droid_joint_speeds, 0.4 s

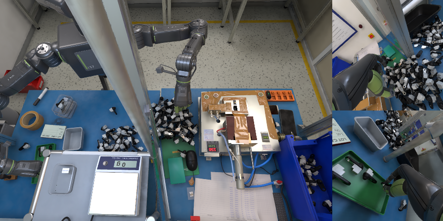R joints 82 59 -88 62 126 -71 -96, 542 -387 46, 21 -2 -98, 6 100 0, 0, tips 15 39 124, 17 56 126, 6 44 67, -10 40 59, -21 40 54. L joints 110 83 -90 116 92 -73 21, 428 337 209, -6 -5 -100, -97 25 4, 40, tips 15 -9 116, 15 -85 118, 6 -43 74, -10 -40 66, -21 -39 60. Torso joints 444. Base. Camera 800 220 1014, -41 7 -91, 23 97 -3

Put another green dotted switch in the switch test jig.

[0.12, 0.07, 0.06, 0.11, -0.06, -0.12, 0.15, 1.00, 0.000, 0.000, 0.000, 0.000, 0.000, 0.000, 0.000, 0.002, -0.006, 0.000, 0.002, -0.003, -0.002, 0.003, -0.005, 0.00, 0.00, 0.00, 0.00, 0.00, 0.00, 0.00, 0.57, 0.000, 0.000, 0.000, 0.000, 0.000, 0.000, 0.000, 0.000, 0.000, 0.000, 0.000, 0.000, 0.000, 0.000, 0.000, 0.000, 0.000, 0.000, 0.000]
